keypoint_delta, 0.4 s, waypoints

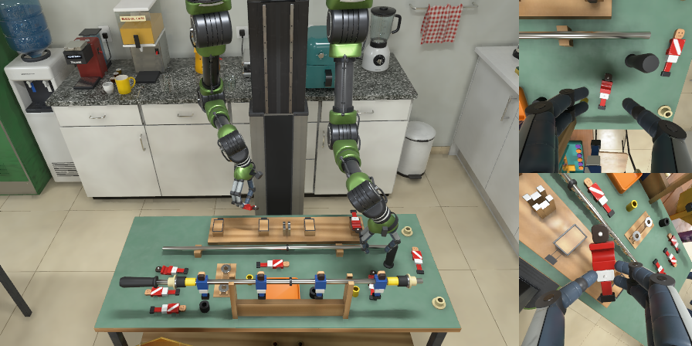R -94 1021 1107, -7 88 -48, -60 -42 -68, 22, tips 0 -20 145, 12 21 146, -12 18 146. L 347 1024 876, 0 100 2, 99 0 -11, 47, tips 0 33 145, 12 -32 146, -12 -32 147. Base. Camera 2022, -2 62 78, 100 3 0

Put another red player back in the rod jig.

R457516457477510547479532582t500512496i500489497m500492498 L498561461493501501502499500t500500500i500500501m500501500 B500500500
